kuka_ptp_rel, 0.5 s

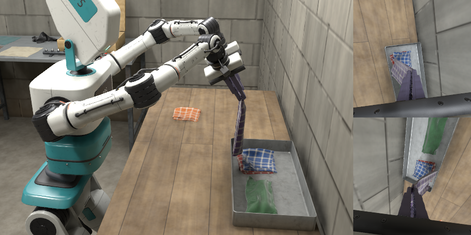R joints 112 4 -88 59 97 -70 -39, 621 90 329, 44 38 -81, -87 -2 -49, 6. L joints 123 31 -101 79 95 -82 -41, 618 182 326, 49 1 -87, 87 2 49, 4. Torso joints 334. Base. Camera 571 -1337 876, -12 91 -41, 99 13 0

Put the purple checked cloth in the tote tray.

R: PTP_REL {A1 -0.43, A2 -0.62, A3 0.07, A4 -1.04, A5 -0.49, A6 0.94, A7 -0.71}
R: GRIP(5.3)
L: PTP_REL {A1 -0.40, A2 0.33, A3 0.05, A4 -0.48, A5 -0.61, A6 0.65, A7 -0.65}
L: GRIP(5.1)
